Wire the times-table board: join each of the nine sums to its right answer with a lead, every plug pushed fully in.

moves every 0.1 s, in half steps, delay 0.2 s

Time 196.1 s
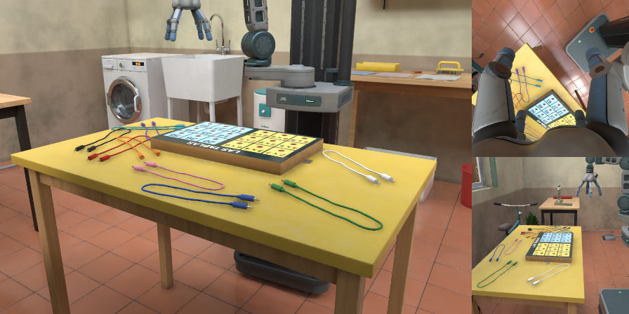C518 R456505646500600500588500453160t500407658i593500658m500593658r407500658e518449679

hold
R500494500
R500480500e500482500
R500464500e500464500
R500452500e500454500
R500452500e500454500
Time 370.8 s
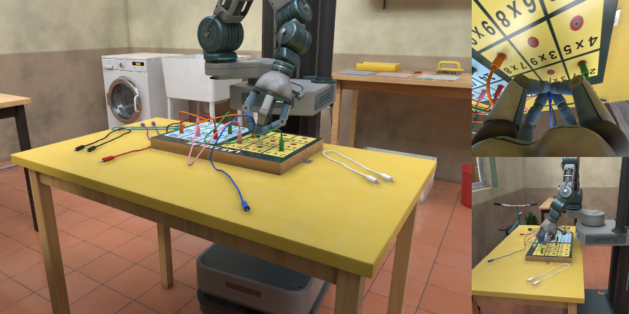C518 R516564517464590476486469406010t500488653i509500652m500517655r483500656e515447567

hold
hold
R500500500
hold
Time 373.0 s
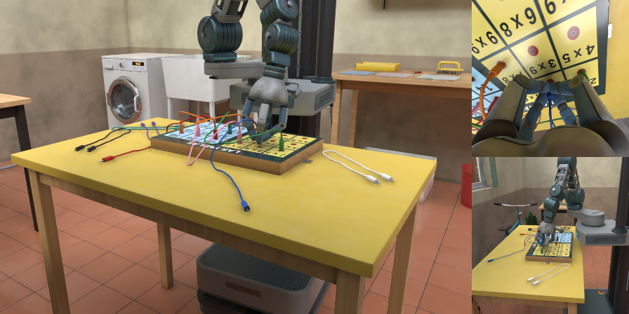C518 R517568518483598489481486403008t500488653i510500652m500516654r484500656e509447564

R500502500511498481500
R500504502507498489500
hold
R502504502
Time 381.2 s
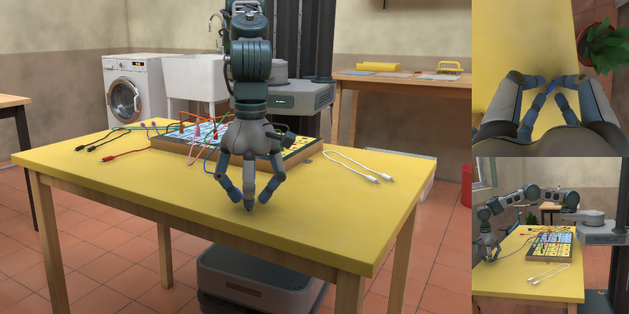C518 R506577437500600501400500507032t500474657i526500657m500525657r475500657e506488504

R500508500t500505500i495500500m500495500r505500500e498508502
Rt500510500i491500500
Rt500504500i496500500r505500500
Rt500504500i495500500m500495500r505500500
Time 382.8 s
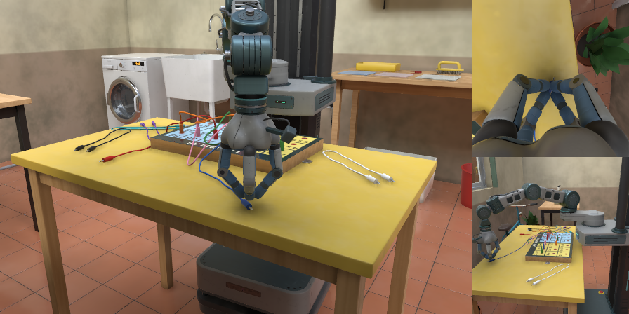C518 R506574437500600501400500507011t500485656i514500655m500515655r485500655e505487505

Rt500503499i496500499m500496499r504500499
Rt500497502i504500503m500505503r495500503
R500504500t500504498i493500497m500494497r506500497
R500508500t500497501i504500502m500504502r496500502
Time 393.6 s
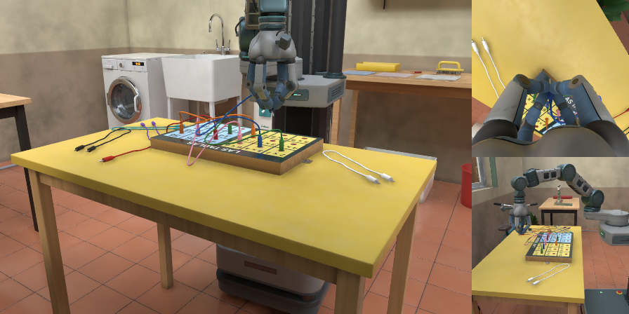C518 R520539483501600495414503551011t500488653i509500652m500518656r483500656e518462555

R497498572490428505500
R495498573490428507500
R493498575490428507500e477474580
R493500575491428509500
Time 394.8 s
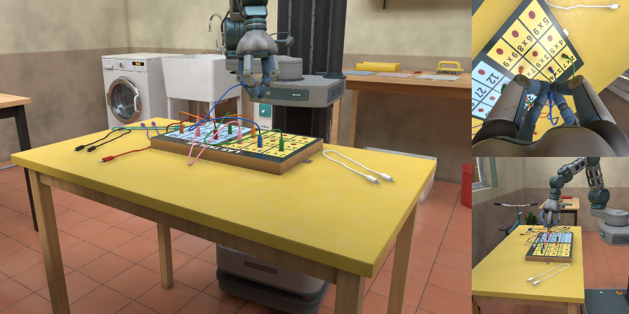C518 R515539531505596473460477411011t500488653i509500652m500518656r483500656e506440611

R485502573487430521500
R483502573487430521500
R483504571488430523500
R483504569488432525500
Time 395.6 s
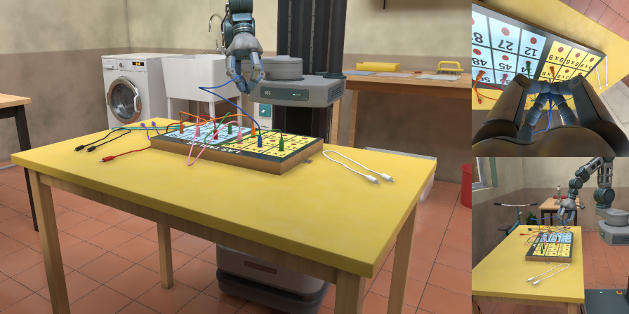C518 R508541559508592461556464425011t500488653i509500652m500518656r483500656e504437640

R490568531493466515500e503512482
R493574517497482508500e499520458
R498570506e499526452
R500562502e495528452
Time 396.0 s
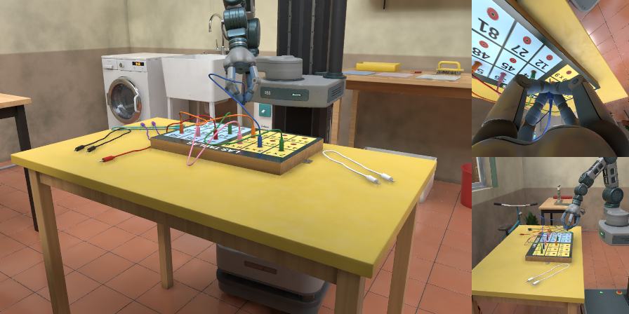C518 R506553568508590458580469449011t500488653i509500652m500518656r483500656e506439644

R500540500
R500520500m500486493
R500508502
hold
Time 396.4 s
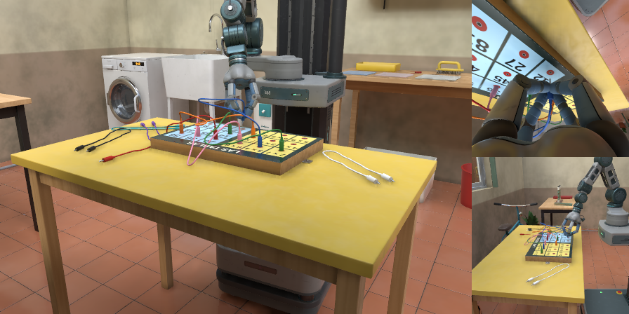C518 R506564569508590457581469451011t500488653i509500652m500518656r483500656e505443634

hold
R500500500
hold
hold
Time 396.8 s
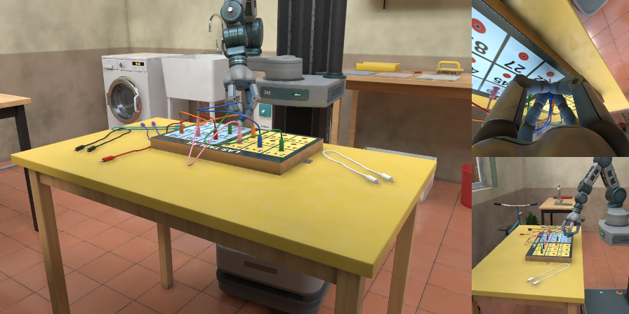C518 R506564569508590457581469451011t500488653i509500652m500518656r483500656e505444633

hold
hold
hold
hold
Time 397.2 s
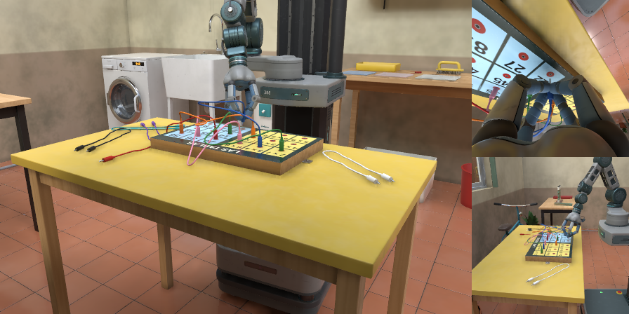C518 R506564569508590457581469451011t500488653i509500652m500518656r483500656e505444633

hold
R500506502
R502512504
R502514500
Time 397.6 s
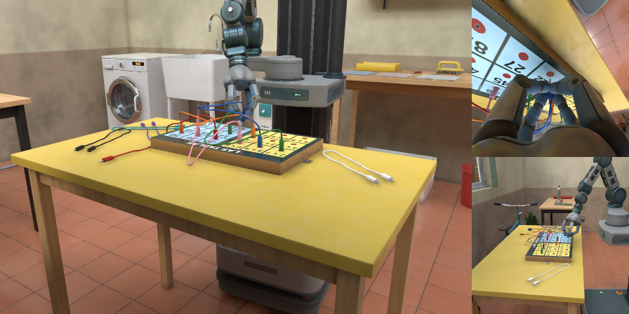C518 R506565569508590457581469451011t500488653i509500652m500518656r483500656e505444633

R502512494
R501510492
R501508492
R502508494
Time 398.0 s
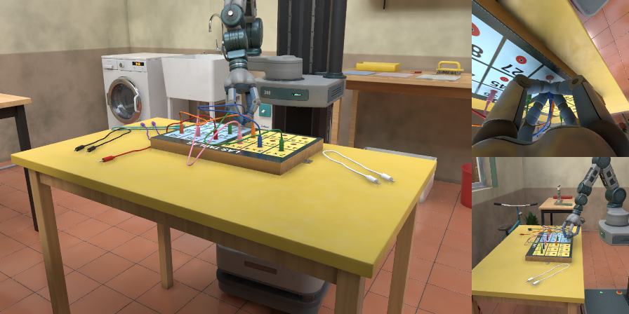C518 R506568568508590457581469451011t500488653i509500652m500518656r483500656e505445630

R502506496
R500508498
R498508500i495500497m500485492
R498506502510498503500
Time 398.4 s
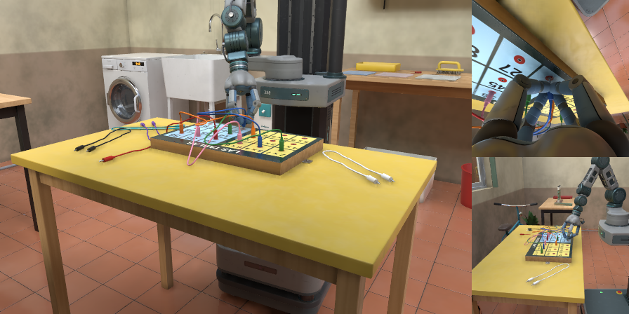C518 R506568568508590457581469451011t500488653i509500652m500518656r483500656e505446629

R498500504520498505500
R498498506532500506500
R497496508537502508500
R499498508526502506500
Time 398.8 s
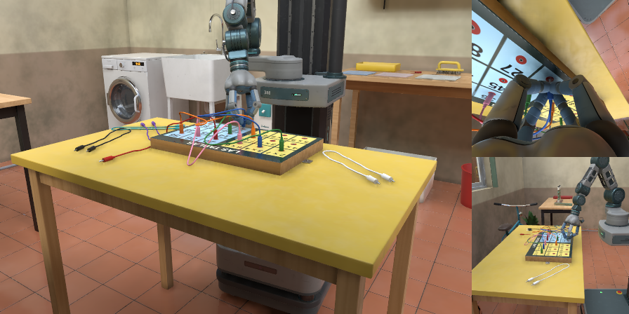C518 R506568568507594466582476449011t500488653i509500652m500518656r483500656e505445628

Rm500486493
hold
hold
hold
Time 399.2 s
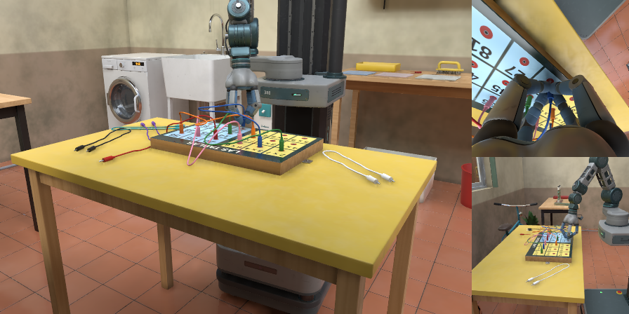C518 R506568569503598480583486445010t500488653i509500652m500517656r483500656e506445624

hold
R497502508516500503500t500501500i498500499m500490495r511500495
R497500510528500504500t500495503i507500504m500499500r502500500
R496500506528500504500t500494503i508500504r501500500
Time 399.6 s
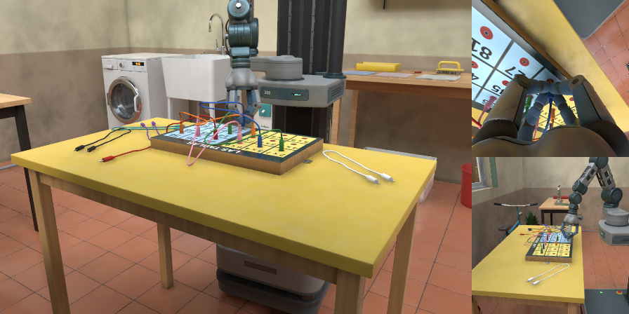C518 R505568570503599483583489445010t500488653i509500652m500517655r483500656e506445623

R496502506522500505500i506500503
R500504504514500503500t500502499i497500499m500493497r507500497
R500506500t500509496i488500494m500486493r515500493
R500506498t500509495i487500493m500485492r515500492
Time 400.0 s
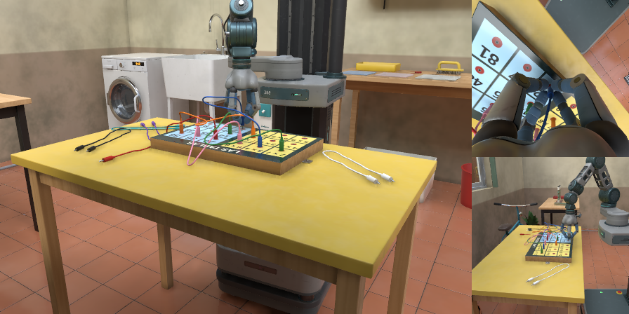C518 R505568571500600499583500444015t500483656i515500655m500517656r484500656e506446617

R500504496t500507497i489500494m500486493
R502504494r514500493
R502502494t500504498
hold
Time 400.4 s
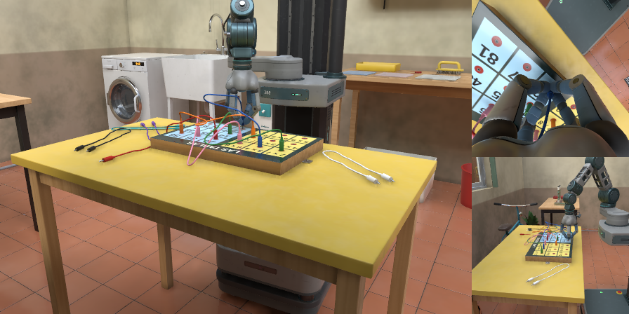C518 R505568571500600500583500444008t500488654i511500654m500515655r485500655e506447616

Rt500504498
hold
hold
R500502496t500511494i480500488m500477486r524500485
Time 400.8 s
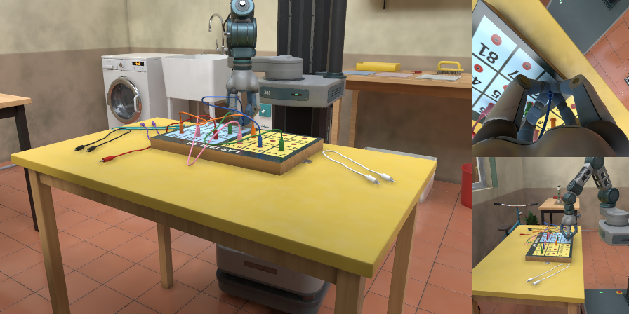C518 R505568570500600500583500444007t500489654i511500654m500515655r485500656e506447616

Rt500519487i469500476m500466474r535500473
R500504496t500519487i469500476m500465474r536500472
R500508498m500465473
R500512500i470500476
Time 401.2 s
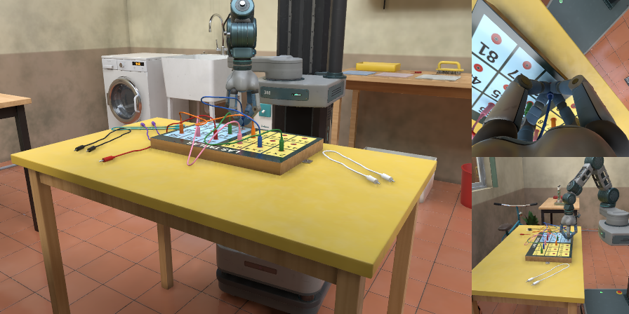C518 R505568570500600500583500444005t500490653i510500653m500515655r486500655e506447615

R500516500
R500520500
R500524500e501512490
R500526500e501514488
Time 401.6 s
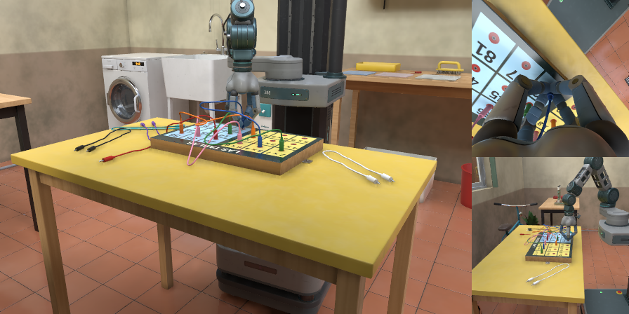C518 R505570570500600500583500444005t500491652i509500653m500515655r486500655e506448614

R500524500e501512490
R500526500
R498528500
hold
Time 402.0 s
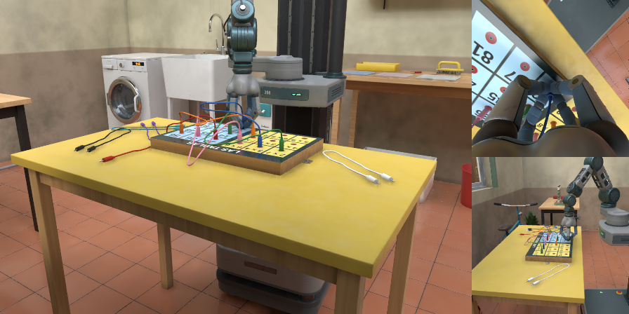C518 R505571570500600499583500444005t500491652i509500652m500514654r486500655e506449614

hold
R500520500
R500510500
R500506500
R500502500
hold
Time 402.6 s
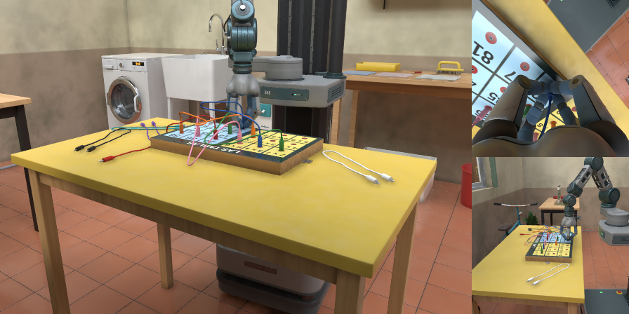C518 R505571570500600499583500444005t500491652i509500652m500514655r486500655e506449614

R500502500
hold
hold
R500498500
R500496500
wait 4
R498494500
hold
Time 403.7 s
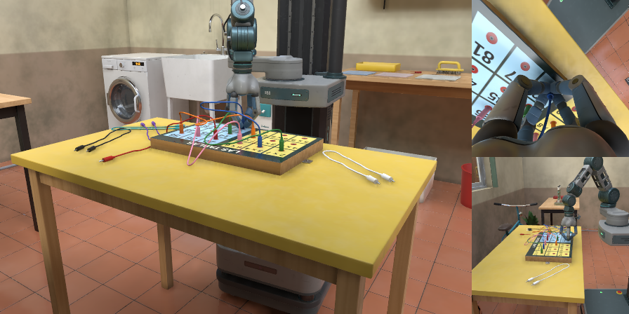C518 R505571570500600500583500444005t500491652i510500653m500515655r486500655e506449614

hold
Rt500514491i476500483m500472481r529500480
R500496500t500505498i491500496m500490495r510500495
Rt500499500i501500500m500501500r499500500
Rt500497500i503500500m500503500r497500500
Rt500495499i505500499m500505499r495500499
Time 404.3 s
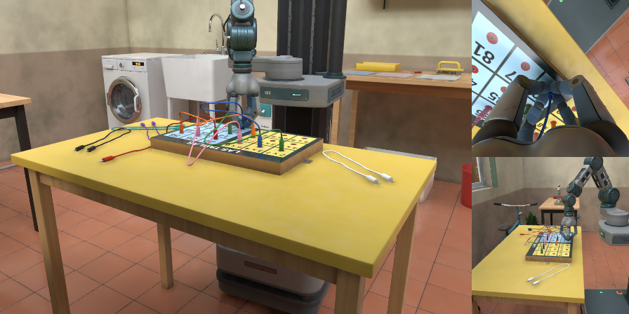C518 R505570570500600500583500444008t500489653i511500654m500516656r484500656e506448614

Rt500490502i510500501m500507500r493500500
R500496500t500489503i511500503m500507501r493500501
R500492500t500492504i509500504m500505502
R500484500t500495503
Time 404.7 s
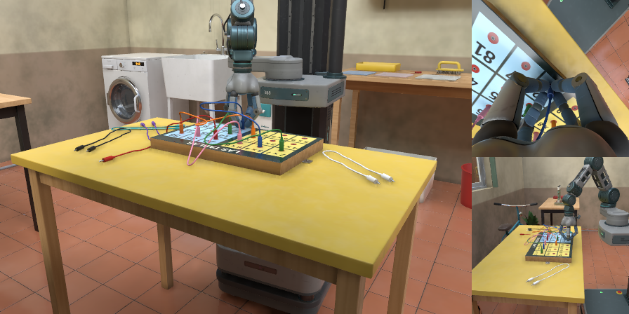C518 R505570570500600500583500444020t500482654i517500654m500522655r479500656e506448615

R500476500i503500502r498500501
R500474500
R500474500t500499500
R500454502
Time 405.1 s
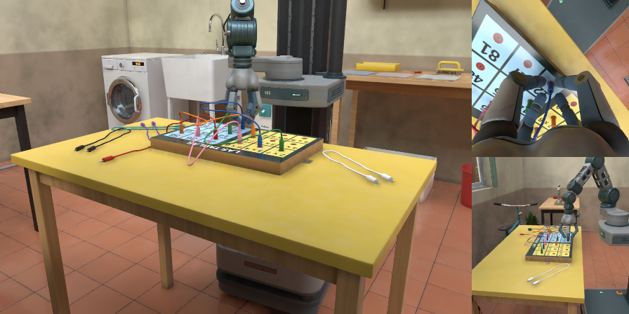C518 R505565570500600500583500444031t500475657i524500657m500525657r475500657e506446618

R500428502
R500414500
R500418500
R500442500
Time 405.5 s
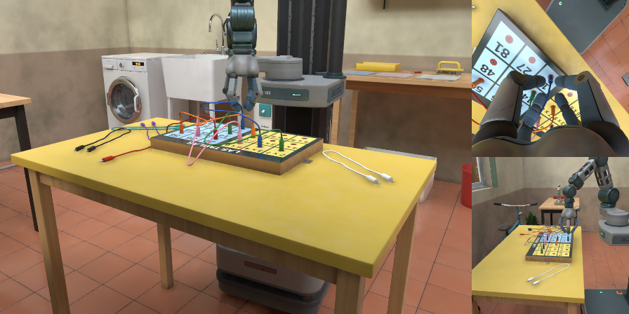C518 R505552570500600499583500444032t500475657i525500658m500525657r475500657e506442627

R500468500
R500488498
hold
R502500500
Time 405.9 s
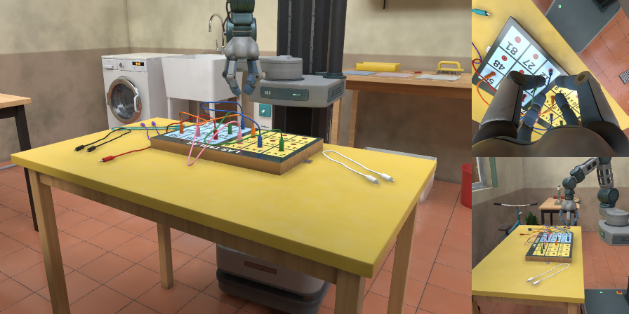C518 R505543570500600500583500444032t500474657i525500658m500525657r475500657e506440631

hold
R500500500
hold
B502500500
B512500500
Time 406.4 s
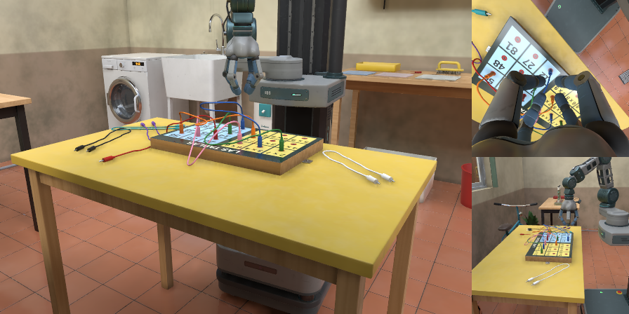C518 R505543570500600500583500444032t500474657i525500658m500525657r475500657e506440631

B527500500
B537500500
B537500500
B526500500
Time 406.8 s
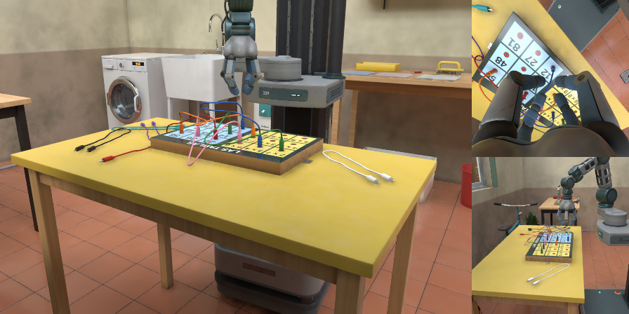C518 R503543565500600499583500444032t500474657i525500658m500525657r475500657e503440626

hold
hold
R498498502500506500500 B500500500
R490500495500514500500
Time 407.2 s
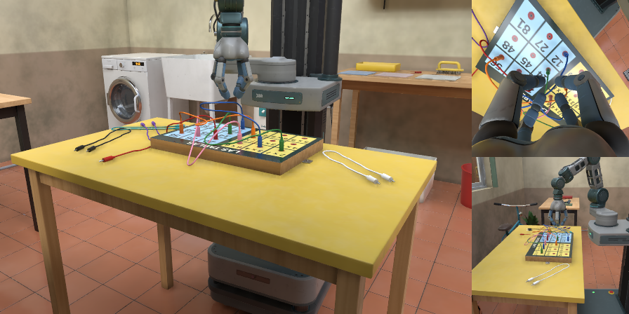C518 R497544554500600500583500444032t500474657i525500658m500525657r475500657e498440616

R473502490500532500500
R461500489500552500500
R453500483500566500500
R446500480500574500500
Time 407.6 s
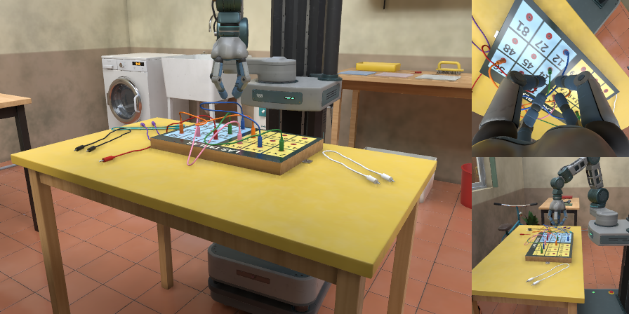C518 R495543554500600500576500434032t500474657i525500658m500525657r475500657e497440615

R445500480500576500500
R445500480500574500500
R444500476498574502500
R444500474498576502500
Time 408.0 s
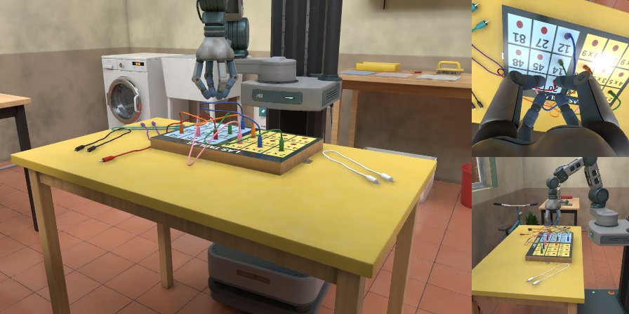C518 R482543549500600500526500403032t500474657i525500658m500525657r475500657e493442610

R442498474500576500500
R440500474500574500500e474522476
R440500474498574500500
R442500476498576500500
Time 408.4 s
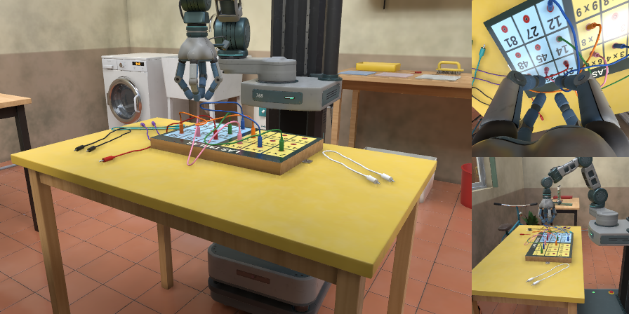C518 R472543545500600500478500402032t500474657i525500658m500525657r475500657e489444605

R440500472500576500500
R438500472500574502500
R436500472500574502500
R434500474498576500500
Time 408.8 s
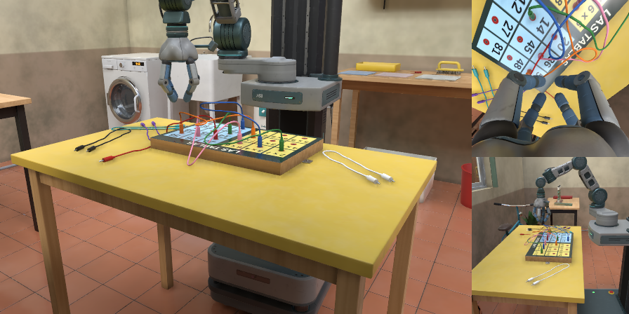C518 R459543539501600500430501429032t500474657i525500658m500525657r475500657e483448600

R432500475498576500500
R432500477500576502500
R432504475500574502500e466532468
R432512475500574500500e464532468
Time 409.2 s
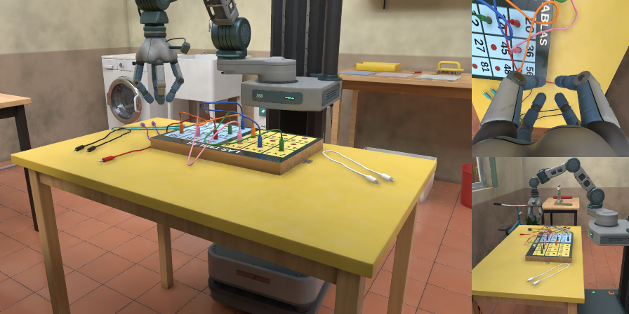C518 R445543533500600500403500477032t500474657i525500658m500525657r475500657e477452593

R428530479498576500500e458538465
R430552477498576502500
R430570479500574502500
R435580480500570502500
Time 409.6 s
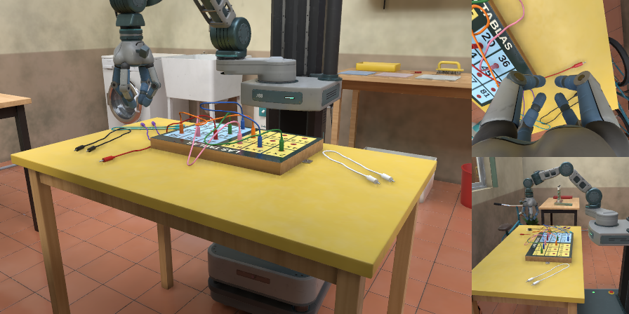C518 R430546528501600500405501532032t500474657i525500658m500525657r475500657e468459585

R447580486498554502500
R463570490498538502500
R482546495498520502500
R496524496
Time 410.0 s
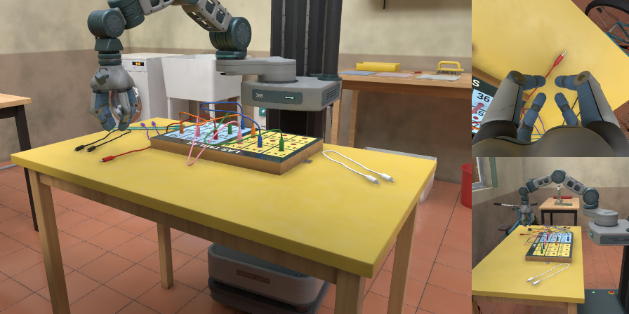C518 R417562524500600501432500573032t500474657i525500658m500525657r475500657e459470576

R500508498
R500504500500500500500
hold
hold
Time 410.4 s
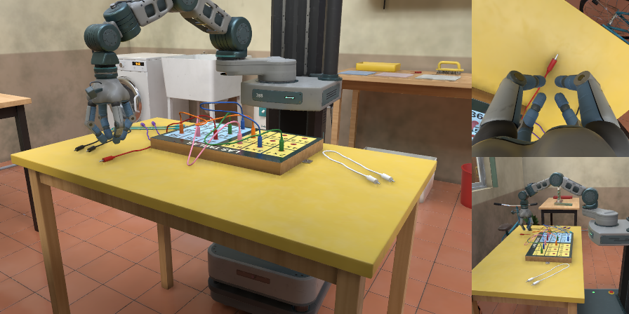C518 R414568523500600500439500579032t500474657i525500658m500525657r475500657e457474574

hold
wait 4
R500502500
hold
hold
